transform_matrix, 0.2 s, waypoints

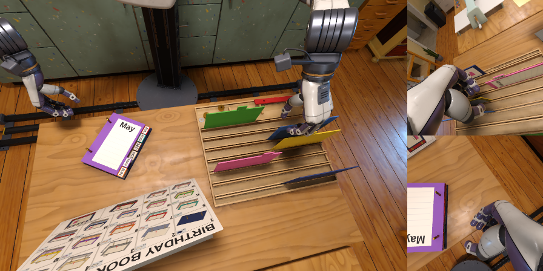R 529 -153 102, -16 59 -79, 67 -52 -53, 31, tips 15 24 124, 21 70 125, 4 70 125, -13 71 121, -27 73 109. L 556 504 230, -9 -9 -99, -85 -51 13, 26, tips 15 -27 124, 21 -68 125, 4 -68 125, -12 -68 122, -28 -70 109. Base. Camera 815 269 656, -40 3 -92, -11 99 8
right matrix: 0.721 0.674 -0.164 0.529 0.618 -0.518 0.591 -0.153 0.313 -0.528 -0.790 0.102; gripper: 0.031; thumb: 0.015 0.024 0.124; index: 0.021 0.070 0.125; middle: 0.004 0.070 0.125; ring: -0.013 0.071 0.121; little: -0.027 0.073 0.109
left matrix: 0.519 -0.849 -0.094 0.556 -0.854 -0.513 -0.088 0.504 0.027 0.126 -0.992 0.230; gripper: 0.026; thumb: 0.015 -0.027 0.124; index: 0.021 -0.068 0.125; middle: 0.004 -0.068 0.125; ring: -0.012 -0.068 0.122; little: -0.028 -0.070 0.109
base: 0.000 0.000 0.000

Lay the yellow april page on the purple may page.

right matrix: 0.721 0.674 -0.164 0.529 0.618 -0.517 0.591 -0.153 0.313 -0.528 -0.790 0.102
left matrix: 0.409 -0.912 -0.041 0.545 -0.913 -0.408 -0.031 0.572 0.012 0.050 -0.999 0.220; index: 0.021 -0.067 0.125; ring: -0.013 -0.068 0.121
